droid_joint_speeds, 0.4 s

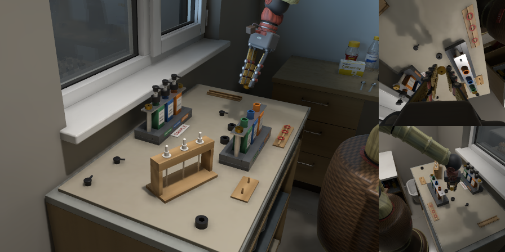R joints 0 1 25 102 26 54 77, 528 99 202, 2 35 -94, -100 5 0, 23. Torso joints 165. Base. Camera -242 1075 655, 66 -59 -47, -66 -75 3

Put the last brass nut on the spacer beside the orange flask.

[0.08, -0.33, 0.01, 0.31, -0.02, 0.03, -0.09, 0.89, 0.000, 0.000, 0.000, 0.000]
